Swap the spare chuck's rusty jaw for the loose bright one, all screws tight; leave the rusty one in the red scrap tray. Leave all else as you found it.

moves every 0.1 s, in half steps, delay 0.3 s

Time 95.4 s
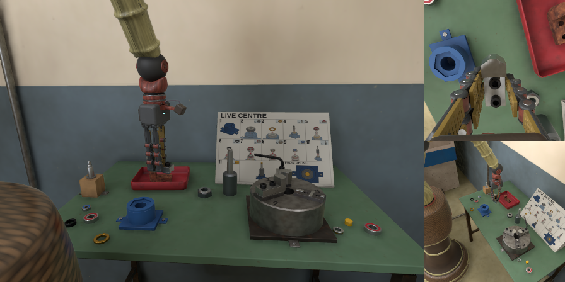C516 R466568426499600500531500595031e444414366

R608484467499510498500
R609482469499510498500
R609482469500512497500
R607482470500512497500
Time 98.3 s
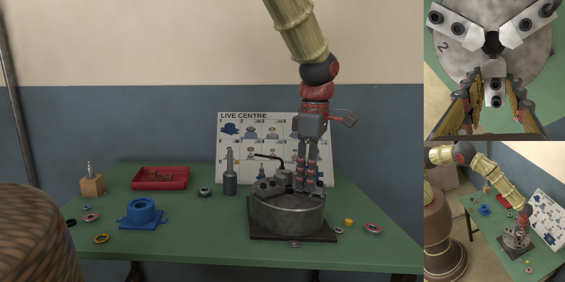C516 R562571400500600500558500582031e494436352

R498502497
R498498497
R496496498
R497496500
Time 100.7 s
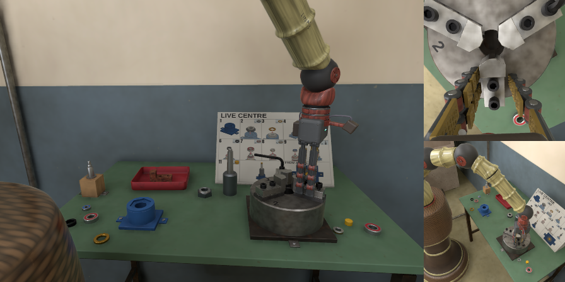C516 R563574400500600500557500582042e495438353

R497452500
R496442501
R486446515
R476458538500500500474
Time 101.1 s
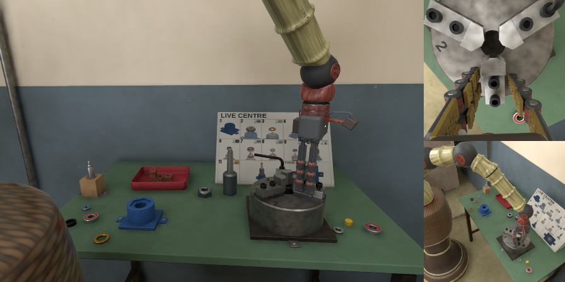C516 R563570400500600500557500582042e494435352

R461478564
R451492581
R446498588
R447496587
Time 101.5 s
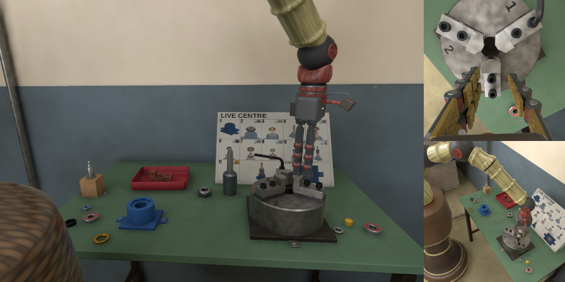C516 R559560405500600500557500582042e489431354

R451494579
R456496568
R467496549
R480496530
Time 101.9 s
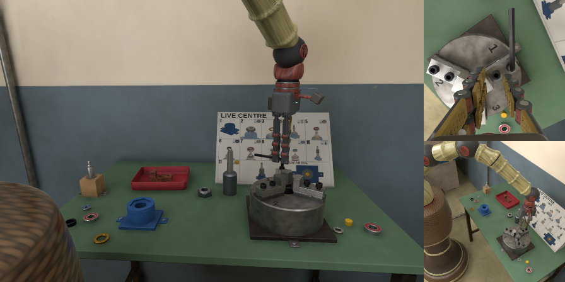C516 R549561425500600499557500582017e484434364

R491496512
R496496501
hold
hold
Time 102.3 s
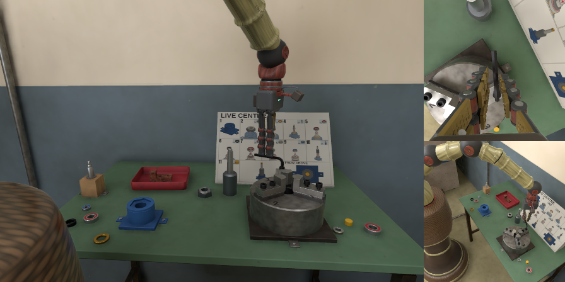C516 R543561434500600499557500582016e481436368

hold
hold
R494496499
hold
hold
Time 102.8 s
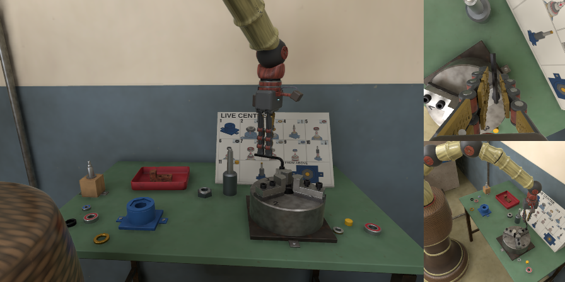C516 R543561434500600500557500582016e481436368

R498496497
hold
R498498497
R498504497500498500500
R499512496
R499516496
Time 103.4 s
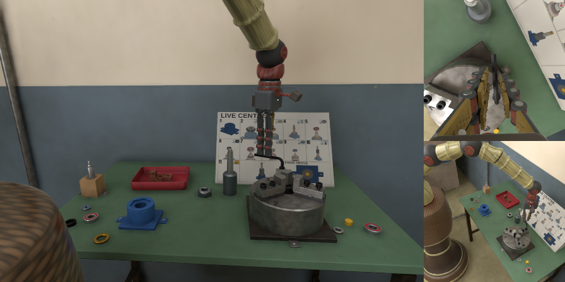C516 R542561434500600500557500582016e481436368

R499516498
hold
hold
R498494497500500500483
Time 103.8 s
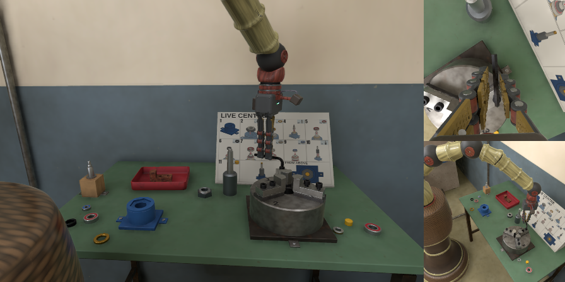C516 R543565434500600500556500583016e482438368

hold
hold
hold
hold
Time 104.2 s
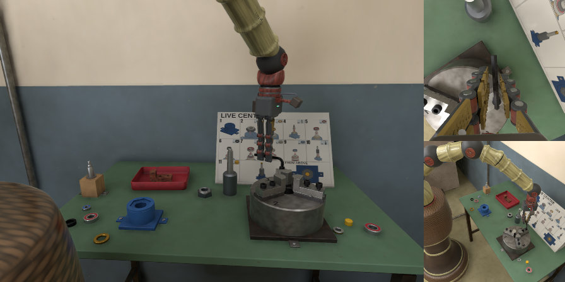C516 R543565434500600500556500583016e482438369

hold
hold
hold
hold
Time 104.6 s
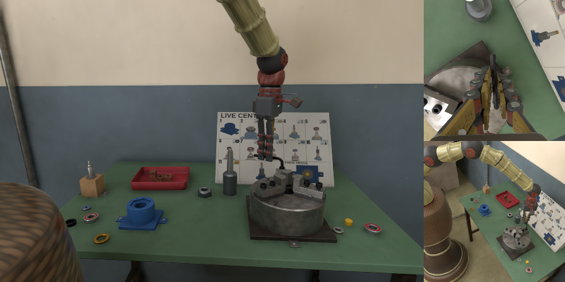C516 R543565434500600500556500583007e482438369

hold
hold
hold
R496492498
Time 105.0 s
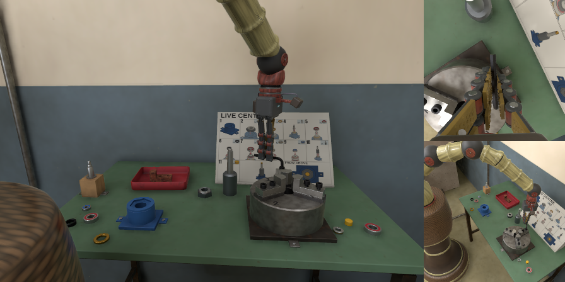C516 R543565434500600500556500583006e482438369

R496490498
R496484498
R496480498
R496476498
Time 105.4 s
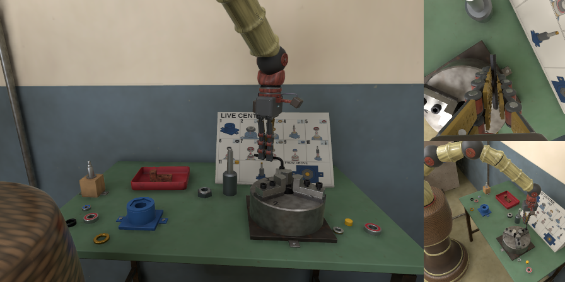C516 R543565434500600500555500583006e482438368

R498482497
R502482496501506502500
R508478494501516502500
R520478490500538500500
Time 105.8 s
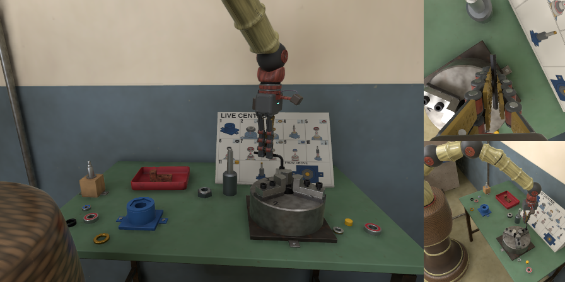C516 R542562434500600500556500583006e482436368

R531484485500560500500
R537490480501572502500
R540492480501576502500
R542494476501578502500
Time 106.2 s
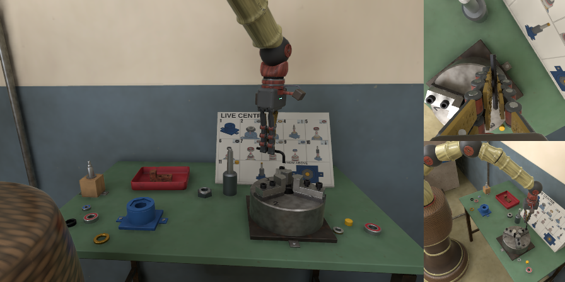C516 R546558432499600500572501570006e484436366

R543494471500578500500
R544492465502578499500
R544492462502576499500
R544492455503576500500
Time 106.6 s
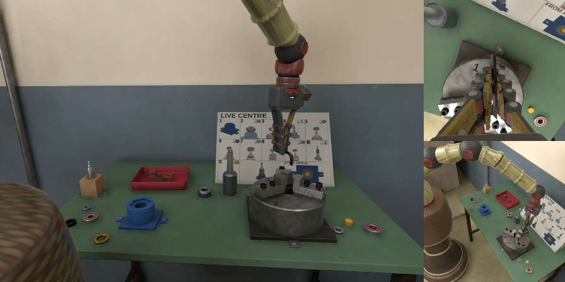C516 R556558427498600501599501513006e489438363

R541494452503578500500
R539498449500576500500
R533502451500568500500
R523510463502548499500
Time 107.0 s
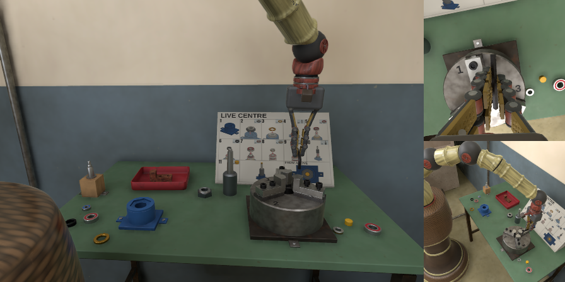C516 R566557418500600504590502456006e493438357

R510512480502528499500
R500508490500512500500
R498500497
hold
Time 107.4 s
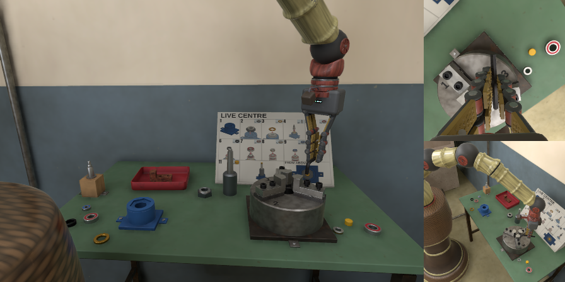C516 R572559411501600504569502427006e496439354

hold
R494498492
R491500484
R492500486498500501500
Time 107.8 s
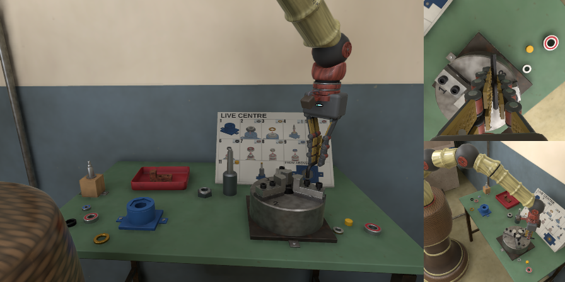C516 R572560410501600504567502425006e496439354

R497500492
R498502497
R496502498
R494498502500496497500
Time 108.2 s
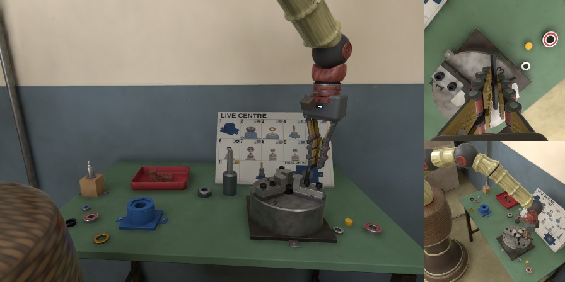C516 R571561408501600504567502425006e496438353

R494498502502494499500
R498498501502500499500
R502498496500506500500
R502498493500508500500
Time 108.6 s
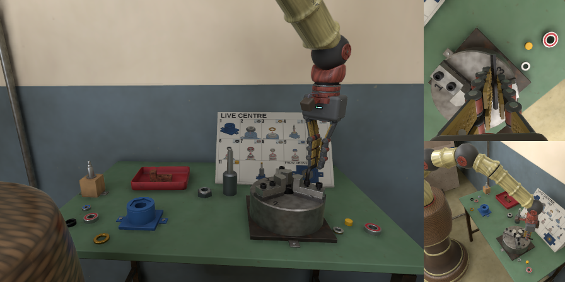C516 R571562408501600503568502427006e496438353

R501496492500508500500
R496494495502502499500
R492496499502494499500
R493496500
